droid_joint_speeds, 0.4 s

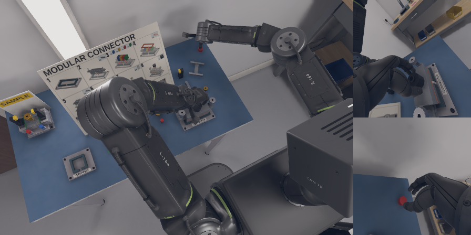R joints 93 15 -123 57 71 -64 98, 689 -185 895, 0 0 -100, 73 -69 0, 29, tips 13 19 105, 20 60 106, 6 60 105, -8 34 55, -18 33 50. L joints 127 14 -146 121 -1 -2 114, 405 -5 943, -1 -1 -100, -26 96 -1, 41, tips 13 -12 104, 20 -66 105, 5 -67 105, -9 -35 50, -18 -33 46. Torso joints 725. Base. Camera 151 245 1711, 30 -19 -94, -44 -90 4

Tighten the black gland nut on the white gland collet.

[0.00, 0.00, 0.00, -0.01, 0.00, 0.00, 0.00, 0.64, 0.000, 0.000, 0.000, 0.000, 0.000, 0.000, 0.000, 0.000, 0.000, 0.000, 0.000, 0.000, 0.000, 0.000, 0.000, -0.20, -0.07, 0.49, 0.30, 1.69, -1.64, 0.07, 0.48, 0.000, 0.000, 0.000, 0.000, 0.000, 0.000, 0.000, 0.000, 0.000, 0.003, 0.004, 0.005, -0.002, 0.000, 0.003, 0.000, 0.000, 0.000, 0.000]
